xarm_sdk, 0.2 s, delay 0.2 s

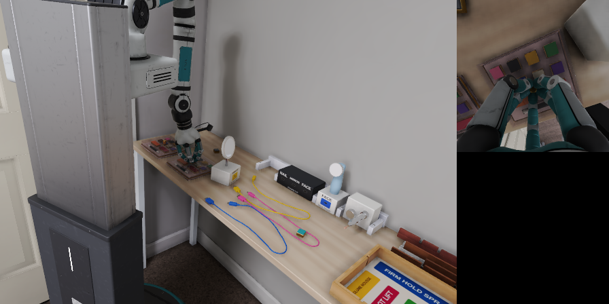R 442 6 41, 18 -18 -97, -97 13 -20, 8, tips 0 -12 145, 12 -4 145, 8 9 145, -7 10 145, -11 -4 145. Base. Camera -567 -613 625, 83 38 -42, 45 -89 9
arm.set_servo_cartesian([442.0, 6.4, 41.2, -168.2, -8.5, -99.5])
arm.set_gripper_position(42)
arm.move_thumb(0.0, -12.0, 145.4)
arm.move_index(12.0, -4.0, 145.2)
arm.move_middle(7.7, 9.4, 144.8)
arm.move_ring(-6.6, 9.5, 144.6)
arm.move_little(-10.6, -3.6, 144.9)
base.move(0.0, 0.0, 0.0)

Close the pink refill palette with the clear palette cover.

arm.set_servo_cartesian([442.5, 6.1, 44.9, -168.5, -8.5, -99.4])
arm.set_gripper_position(84)
arm.move_thumb(0.0, 10.0, 130.4)
arm.move_index(-17.9, 6.0, 121.2)
arm.move_middle(-10.6, -14.1, 122.0)
arm.move_ring(11.4, -15.5, 121.5)
arm.move_little(17.9, 5.8, 121.5)
base.move(0.1, 0.1, 0.0)
